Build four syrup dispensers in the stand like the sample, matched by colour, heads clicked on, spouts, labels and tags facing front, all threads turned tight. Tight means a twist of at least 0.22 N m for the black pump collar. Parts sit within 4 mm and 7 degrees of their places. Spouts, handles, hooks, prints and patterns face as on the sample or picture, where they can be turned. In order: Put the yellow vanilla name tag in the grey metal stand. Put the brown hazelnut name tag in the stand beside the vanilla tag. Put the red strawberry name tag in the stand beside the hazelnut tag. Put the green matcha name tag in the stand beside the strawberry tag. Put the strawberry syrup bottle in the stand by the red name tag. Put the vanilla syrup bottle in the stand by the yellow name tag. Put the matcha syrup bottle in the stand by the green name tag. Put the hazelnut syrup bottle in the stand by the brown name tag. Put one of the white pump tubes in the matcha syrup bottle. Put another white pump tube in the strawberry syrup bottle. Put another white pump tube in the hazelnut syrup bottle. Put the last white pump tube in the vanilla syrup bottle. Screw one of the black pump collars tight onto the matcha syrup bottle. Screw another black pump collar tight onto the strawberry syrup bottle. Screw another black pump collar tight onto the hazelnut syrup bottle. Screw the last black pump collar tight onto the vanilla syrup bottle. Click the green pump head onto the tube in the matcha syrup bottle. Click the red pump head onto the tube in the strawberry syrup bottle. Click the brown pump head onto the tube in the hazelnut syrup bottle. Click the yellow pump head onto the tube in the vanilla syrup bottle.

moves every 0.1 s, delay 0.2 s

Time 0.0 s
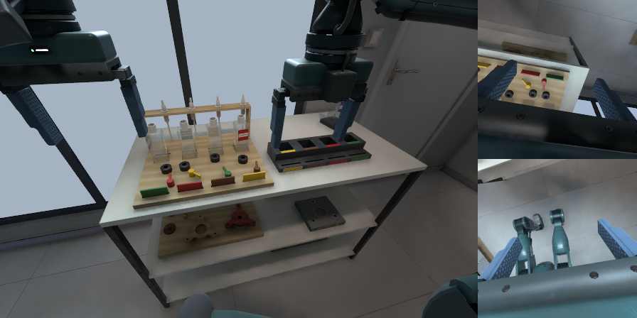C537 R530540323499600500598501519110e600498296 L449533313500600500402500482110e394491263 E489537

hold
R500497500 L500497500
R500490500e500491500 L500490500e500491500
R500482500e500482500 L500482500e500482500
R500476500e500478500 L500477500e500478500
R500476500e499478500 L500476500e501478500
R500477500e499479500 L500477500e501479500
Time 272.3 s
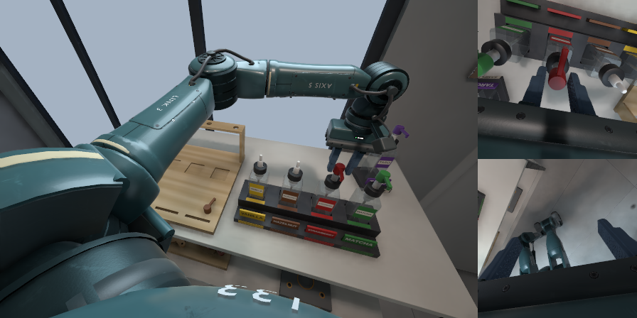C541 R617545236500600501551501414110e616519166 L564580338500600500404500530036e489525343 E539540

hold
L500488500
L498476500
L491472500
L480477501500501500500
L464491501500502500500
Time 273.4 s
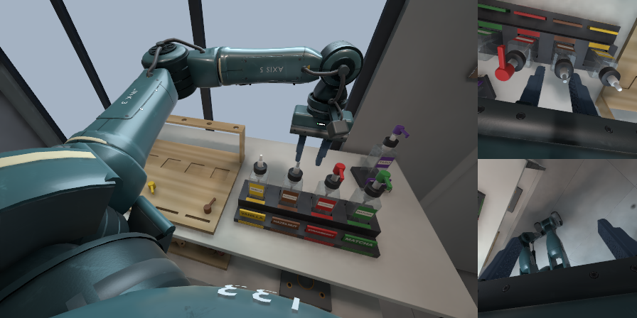C541 R617545236500600501551501414110e616519165 L537575338501600501406501534036e462524348 E539540

L442528501499504501500
L443527501500504500500
L444528501500504500500
L444529501500503501500
L445531501500503501500
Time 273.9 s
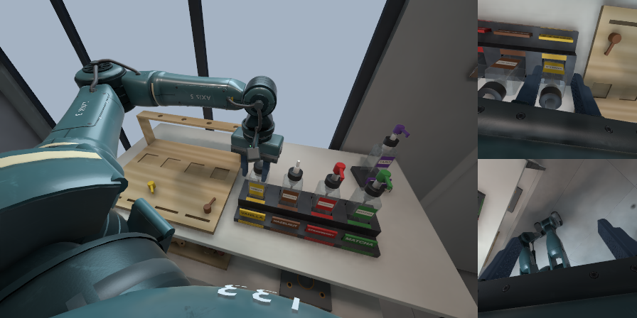C541 R617545236500600501551501414110e616518166 L505589339501600500409501542042e429532343 E539540

L448534501500504500500
L453539501500504500500
L461541501500503501500
L476535501
L490527501
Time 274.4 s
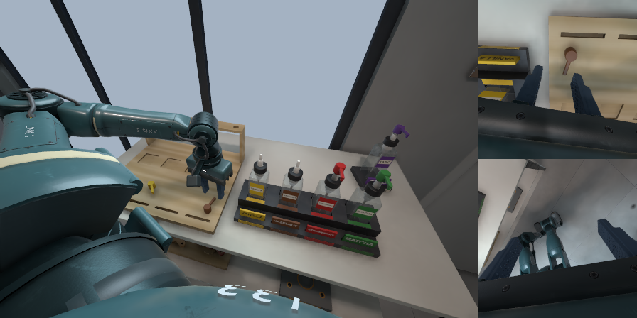C541 R617545236500600501551501414110e616518166 L478609339501600500412501548042e405538327 E539540

L497515500
hold
L500500500
hold
hold
hold
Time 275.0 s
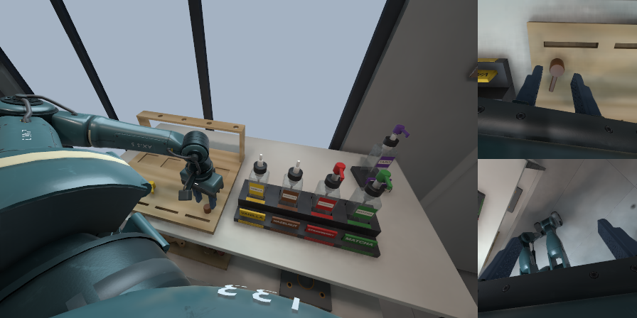C541 R617545236500600501551501414110e616518166 L475617339500600500412500548042e405539327 E539540

L500509500499501500500
L500519500499502500500
L500520500
L501516500
L500509500
hold
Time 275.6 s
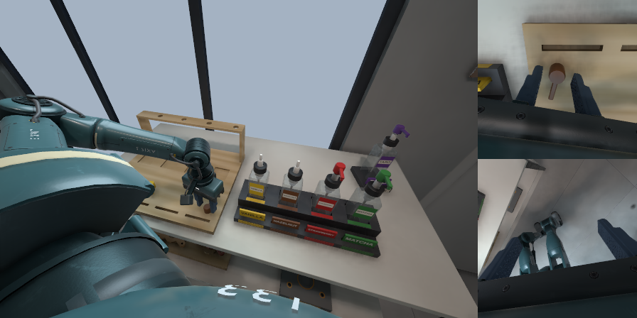C541 R617545236500600501551501414110e616518166 L476623339500600499413501549042e407540329 E539540

L500500500
L500500500500500500460
L500500500500500500460
L500500500500500500460
L500500500500500500467
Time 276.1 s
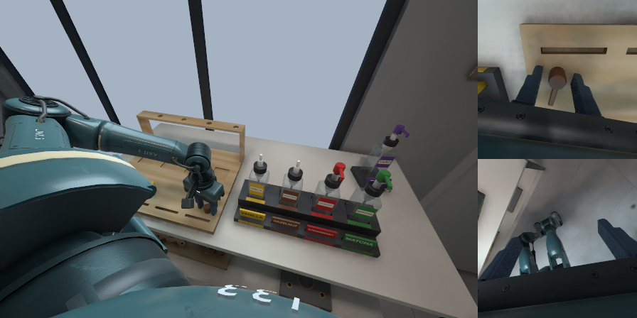C541 R617545236500600501551501414110e616518166 L475625339500600499413501549033e407540329 E539540

hold
hold
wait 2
L501486500500497500500
L502472500500492500500
L504461500500477500500
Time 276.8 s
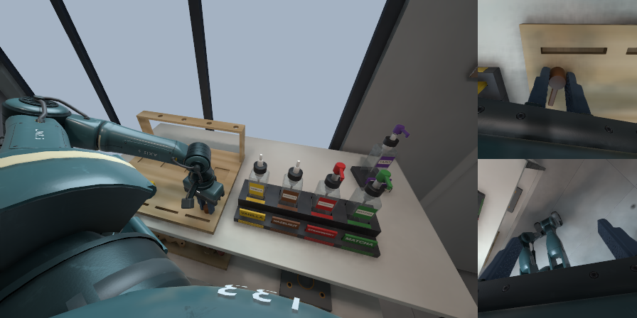C541 R617545236500600501551501414110e616518166 L475624339500600499413501548023e406540328 E539540

L507456501500462500500
L511455501500454500500
L515457501500451500500
Re500500500 L519460501500450500500e515491514
L524462502499450500500
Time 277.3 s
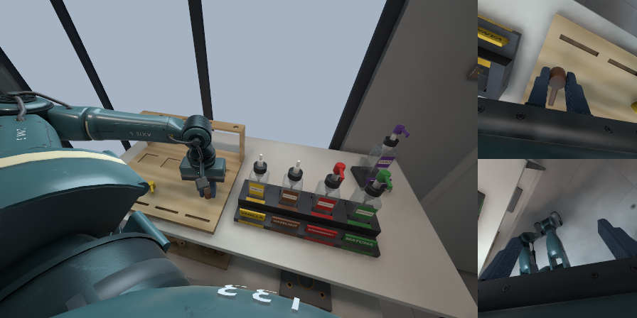C541 R617545236500600501551501414110e616518166 L480602340501600500401501490023e406537328 E539540

L528464503500450500500
L531469502500451501500
L535472503500451500500
L538474504500450500500
L539478503500450500500e539484517
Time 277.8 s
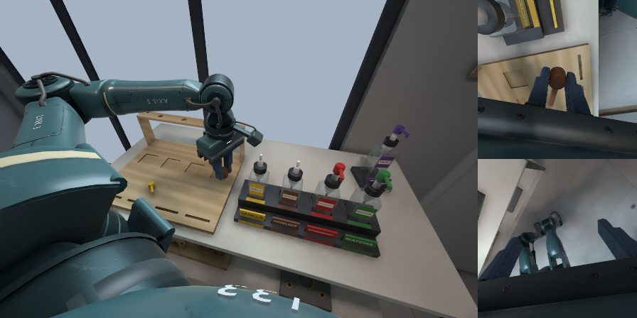C541 R617545236500600501551501414110e616519166 L494583341500600500450500414023e421531339 E539540

L541480503500450500500e540482514
L542482504501450500500e541482511
L542484503501450500500
L543486503501450499500
L543489503500451499500
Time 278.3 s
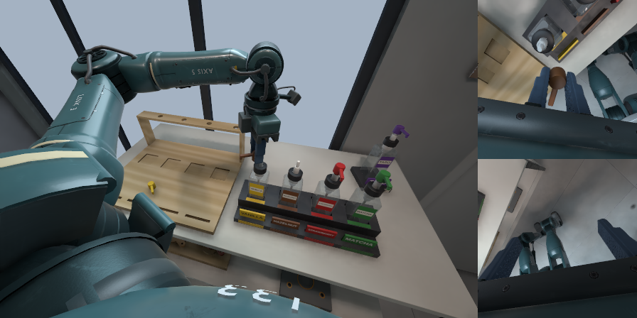C541 R617545236500600501551501414110e616519166 L517571343500600500541500409023e444522347 E539540

L542496504500455500500
L538504504500462500500
L525513502501476499500
L512519501501489499500
L503514501
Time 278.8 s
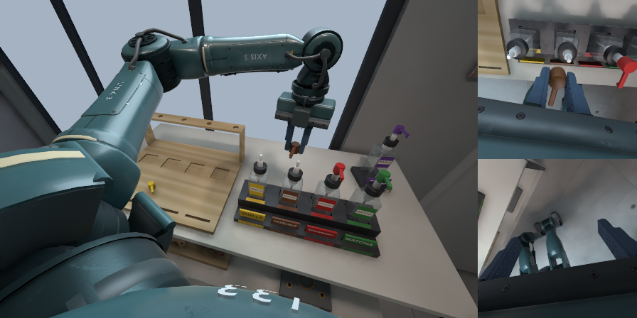C541 R617545236500600501551501414110e615519166 L539570344500600500595500469023e464520347 E539540

L501505500
hold
hold
L499505500
L499510500500499500500
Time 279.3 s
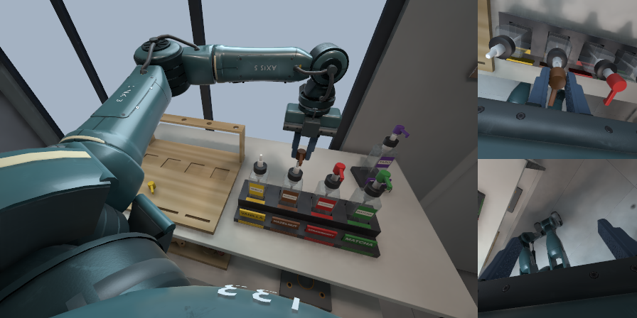C541 R617545236500600501551501414110e616519166 L540574345501600500596499472023e465521348 E539540

L500512500e500500500
L500511500e501501500
L500510500
L500514500
L500517500
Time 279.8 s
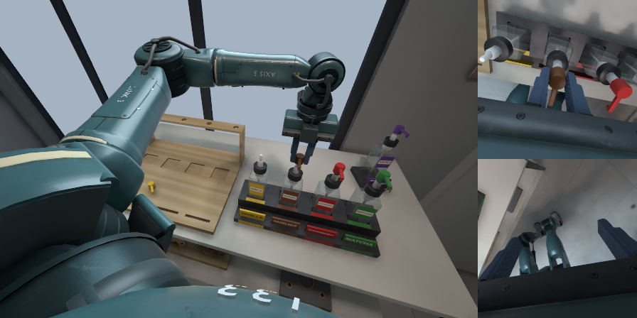C541 R617545236500600501551501414110e616519166 L541578345501600500596499473023e465522348 E539540

L499520500
L499520500
hold
hold
L499506500
L499498500
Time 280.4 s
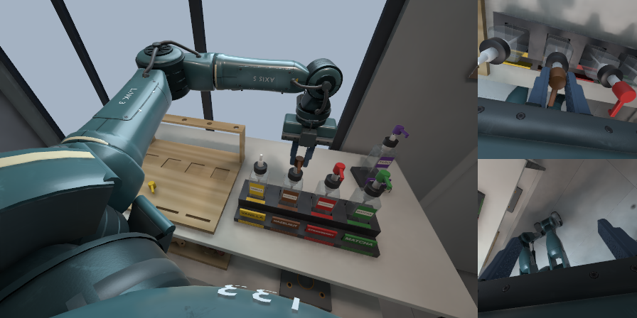C541 R617545236500600501551501414110e616519166 L541580345502600501596499473023e465523349 E539540

L500496500
hold
hold
hold
L500501500
